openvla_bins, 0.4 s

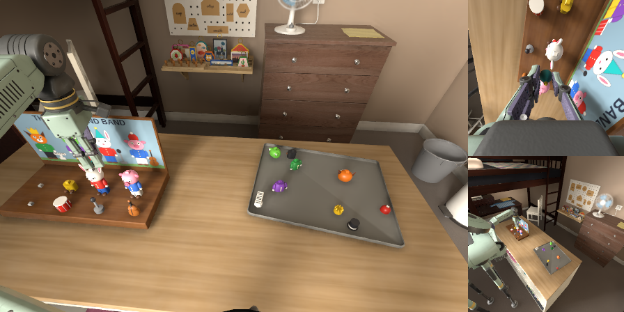R -352 4 565, 1 74 67, -18 -66 73, 22. Base. Head 5 42. Camera 1352, 0 -74 -67

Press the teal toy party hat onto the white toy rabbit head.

105 133 145 128 128 128 38 128 128 128 128 128
